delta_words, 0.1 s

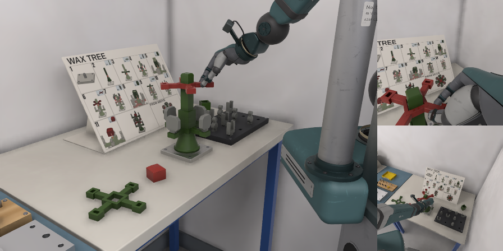R 42 210 948, -63 77 -7, -11 0 99, 3, tips 15 35 124, 16 59 126, 7 45 62. Base. Camera 1220, 0 34 94, 100 -1 0

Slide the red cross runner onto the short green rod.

R down 20 tipaway 0 close 3t501508498i501492498m500499501 B500500500
